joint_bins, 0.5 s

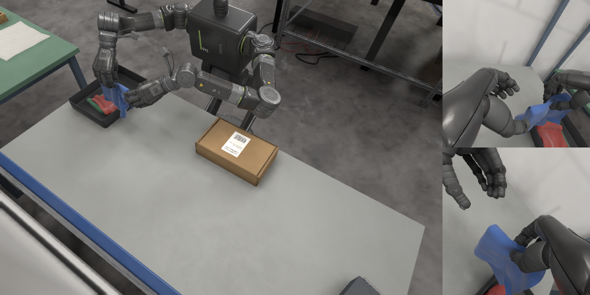R joints 96 35 -56 93 71 -93 29, 559 -146 1093, 0 0 -100, 93 37 0, 0, tips 14 43 122, 18 58 126, 4 57 125, -13 52 122, -28 53 110. L joints 94 34 -69 98 75 -47 86, 561 -32 1120, -4 -85 -53, -100 5 0, 55, tips 15 -12 124, 21 -81 125, 4 -82 126, -12 -82 121, -27 -84 109. Torso joints 231. Base. Camera 1081 671 1883, -51 -31 -80, -55 83 3

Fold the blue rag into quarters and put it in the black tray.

128 128 128 128 128 128 128 0 128 128 128 128 128 128 128 128 128 128 128 128 128 128 128 128 128 128 128 128 128 128 145 128 128 128 128 128 128 128 128 128 128 128 128 128 128 128 128 128 128 128
